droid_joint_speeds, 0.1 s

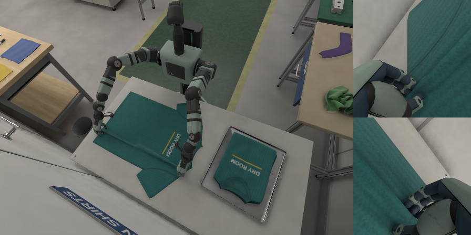R joints 117 23 20 62 17 -18 -31, 690 -313 814, 0 0 -100, 100 -1 0, 27, tips 13 19 105, 18 58 105, 3 58 105, -10 58 102. L joints 114 0 -32 59 -32 -14 16, 692 303 811, 0 0 -100, -100 0 0, 2, tips 15 -38 99, 17 -52 103, 4 -53 103, -10 -57 102. Torso joints 585. Base. Camera 836 429 1859, -38 -26 -89, -44 90 -8

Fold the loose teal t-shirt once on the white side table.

[0.00, 0.00, 0.00, 0.00, 0.00, 0.00, 0.00, 1.00, 0.015, 0.111, -0.045, -0.005, -0.068, -0.021, 0.000, -0.039, -0.016, 0.000, -0.018, 0.000, 0.00, 0.00, 0.00, 0.00, 0.00, 0.00, 0.00, 1.00, -0.007, 0.057, 0.038, 0.001, -0.033, 0.017, 0.000, -0.008, 0.016, 0.000, 0.014, 0.000, 0.000, 0.000, 0.000, 0.00]
